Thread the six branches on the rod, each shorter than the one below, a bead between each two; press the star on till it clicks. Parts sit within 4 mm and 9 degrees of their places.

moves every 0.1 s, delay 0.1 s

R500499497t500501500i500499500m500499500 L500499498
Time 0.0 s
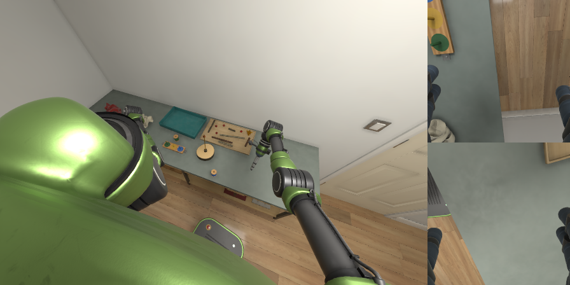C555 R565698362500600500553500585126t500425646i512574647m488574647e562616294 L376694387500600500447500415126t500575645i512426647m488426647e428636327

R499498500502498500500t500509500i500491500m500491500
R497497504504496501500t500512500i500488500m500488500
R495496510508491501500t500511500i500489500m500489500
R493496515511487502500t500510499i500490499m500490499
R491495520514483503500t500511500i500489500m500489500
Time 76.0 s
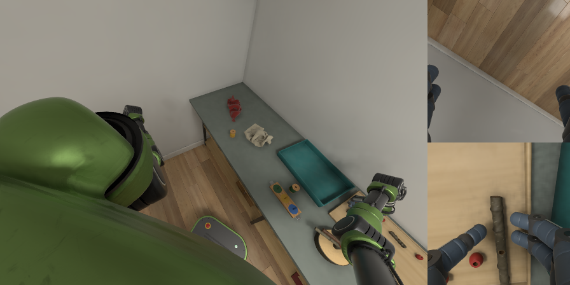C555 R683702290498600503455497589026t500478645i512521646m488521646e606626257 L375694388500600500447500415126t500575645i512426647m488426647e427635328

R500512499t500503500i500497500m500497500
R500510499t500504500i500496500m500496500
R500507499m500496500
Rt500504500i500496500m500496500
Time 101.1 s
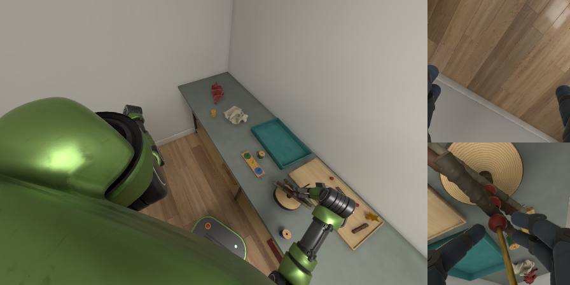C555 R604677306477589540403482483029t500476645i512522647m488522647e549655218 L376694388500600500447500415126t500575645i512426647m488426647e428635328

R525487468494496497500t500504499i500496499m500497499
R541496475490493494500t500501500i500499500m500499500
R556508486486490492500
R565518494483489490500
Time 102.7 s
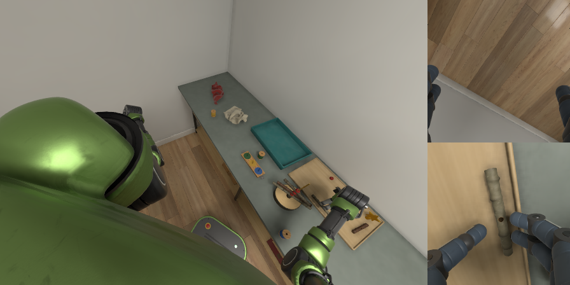C555 R649704297497600499407497464026t500478645i512521647m488521647e569652235 L375694388500600500447500415126t500575645i512426647m488426647e427635328

hold
hold
R501505499
R501511499
R501515499
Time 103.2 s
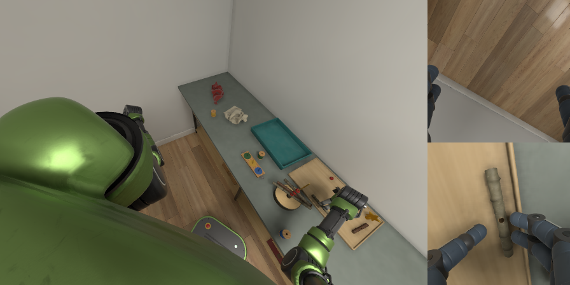C555 R649704297497600499407497464026t500478645i512521647m488521647e569652235 L375694388500600500447500415126t500575645i512426647m488426647e428635328

R501516499
R503512500
R506507501
R509503502
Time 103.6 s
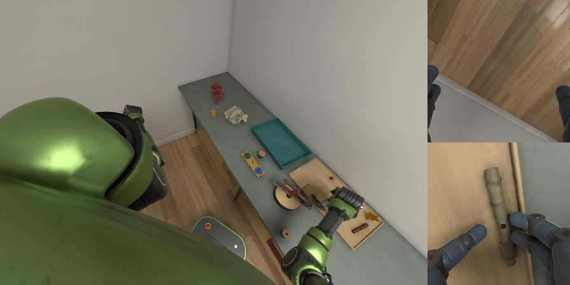C555 R649709297497600499407497464026t500478645i512521647m488521647e569652235 L375694388500600500447500415126t500575645i512426647m488426647e428635328

R510501503
R510500503
R509500503
R507499502
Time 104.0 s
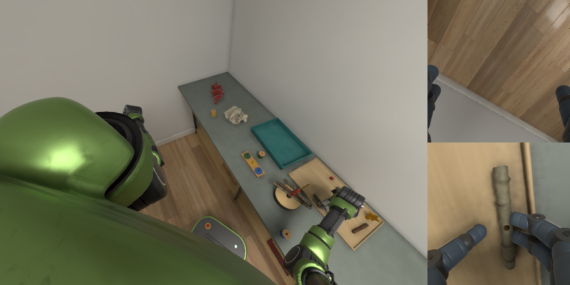C555 R652709298497600499407497464026t500478645i512521647m488521647e572651237 L375694388500600500447500415126t500575645i512426647m488426647e428635328

R504498500
R501494496
R499491490i500499500
R502491482t500503499i500497499m500497499
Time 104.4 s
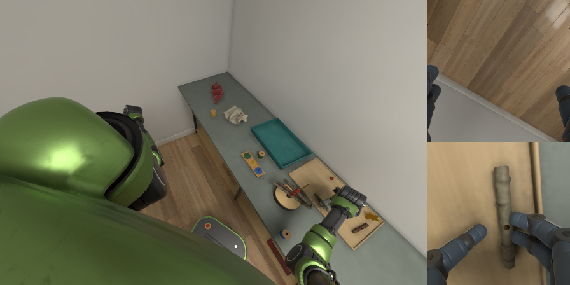C555 R653708298497600499407497464026t500478645i512521647m488521647e572651237 L375694388500600500447500415126t500575645i512426647m488426647e427635328

R505494476t500502500i500499500m500498500
R507497476t500503499i500497499m500497499
R507499480t500506498i500495499m500495499
R505499487t500500501i500500501m500501500
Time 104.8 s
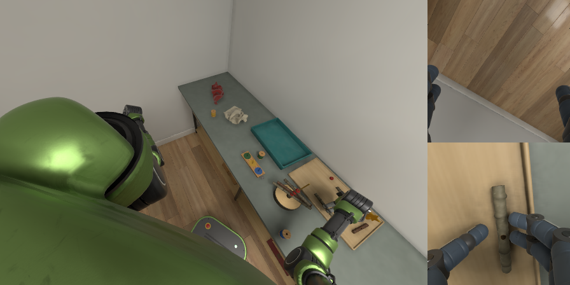C555 R655707292497600499407497464021t500480645i512519646m488519646e571652234 L375694388500600500447500415126t500575645i512426647m488426647e428635328

Rt500498501i500502501
hold
Rm500501501
hold
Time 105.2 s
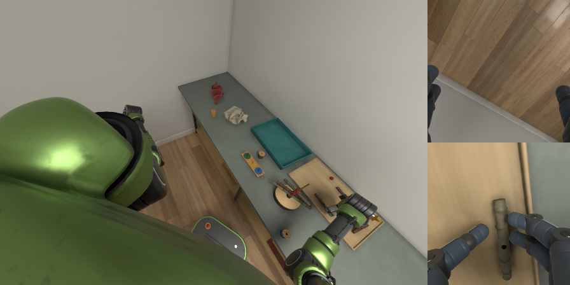C555 R656706290497600499407497464023t500479645i512520647m488520647e571652234 L375694388500600500447500415126t500575645i512426647m488426647e428635328

hold
R499500497500499500500t500499500i500502500m500501500
R498500496500498500500
R498504496t500499500
R499507497m500501500
R499511498
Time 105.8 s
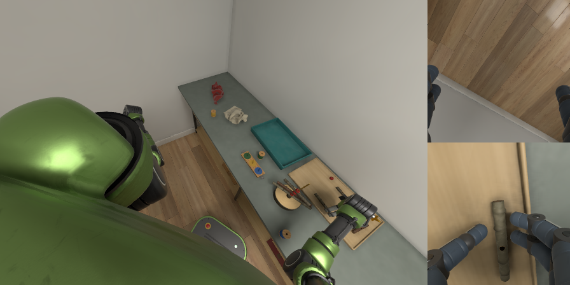C555 R655707290497600499407497462025t500478645i512521647m488520647e570652233 L375694388500600500447500415126t500575645i512426647m488426647e427635328

R500512499t500504500i500495500m500495500
R500510499t500505500i500494500
R500507499t500505500i500494500m500495500
Rt500505500i500494500m500495500
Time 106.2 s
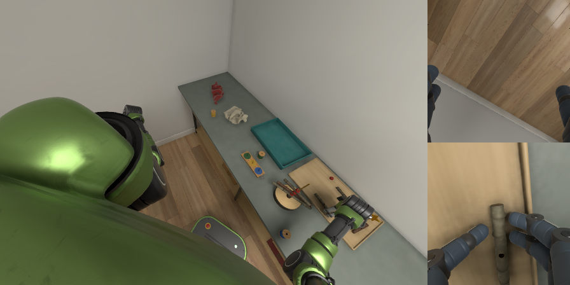C555 R655710289497600499407497462018t500482645i512517647m488517647e570652233 L375694388500600500447500415126t500575645i512426647m488426647e427635328

Rt500505500i500494500m500495500
Rt500505500i500494500m500495500
Rt500501500i500498500m500499500
Rt500506497i500495497m500495497
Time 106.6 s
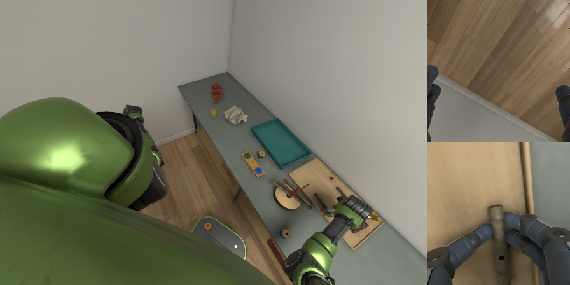C555 R655711290497600499407497462011t500485646i512513648m488513647e570652233 L375694388500600500447500415126t500575645i512426647m488426647e428635328

Rt500512494i500490495m500491496
Rt500517492i500487494m500487494
Rt500515493m500488495
hold
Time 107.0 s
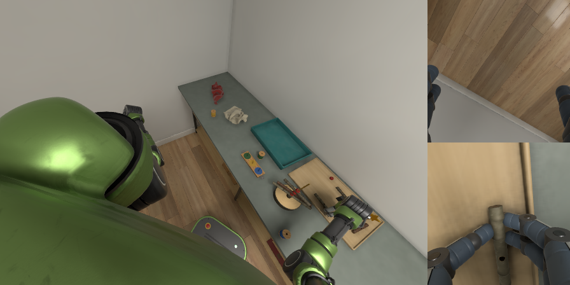C555 R655711289497600499407497462009t500487644i512512647m488513646e570652233 L375694388500600500447500415126t500575645i512426647m488426647e427635328

Rt500514494
R500498499
R500490499
R499478499
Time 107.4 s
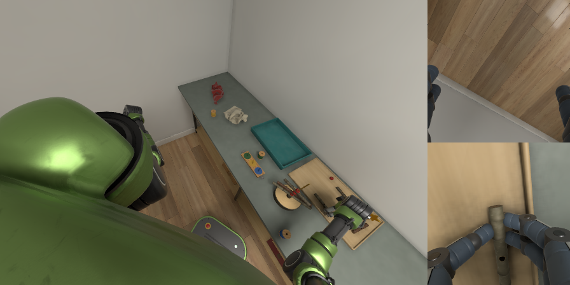C555 R655710289497600499407497462009t500487644i512512647m488513646e570652233 L375694388500600500447500415126t500575645i512426647m488426647e427635328

R494462500500499500500
R487448500500498501500
R477439501500497501500
R469435503500496501500
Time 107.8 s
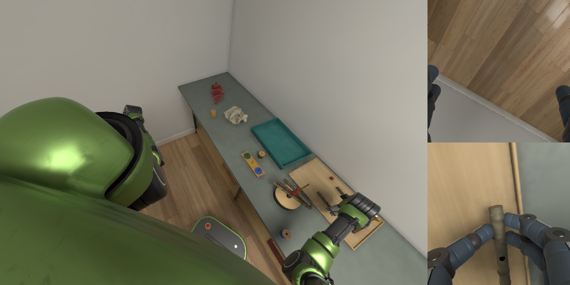C555 R651695290497600499408497461009t500487644i512512647m488513646e568653233 L375694388500600500447500415126t500575645i512426647m488426647e427635328

R464433504500495501500
R462432504500495502500
R461432504500495502500
R461432503500495502500
